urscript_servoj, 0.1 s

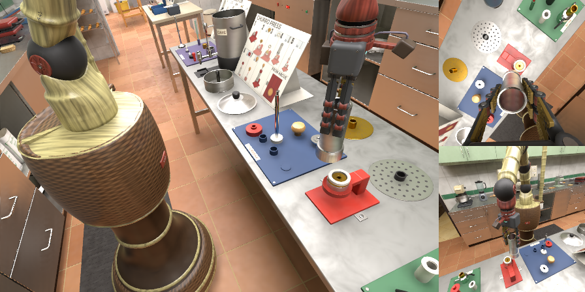R joints 11 27 23 74 1 56 -163, 700 -128 234, 0 1 -100, -48 -88 -1, 50. Torso joints 259. Base. Camera 518 -597 584, -14 75 -65, 99 6 -14
servoj([0.1993, 0.4637, 0.3981, 1.2978, 0.0153, 0.9715, -2.8506])
rq_move(159)
set_torso([0.259])
set_base([0.000, 0.000, 0.0000])

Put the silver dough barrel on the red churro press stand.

servoj([0.2449, 0.5144, 0.3718, 1.2343, 0.0099, 1.0069, -2.8931])
rq_move(180)
set_base([0.000, 0.000, -0.0001])
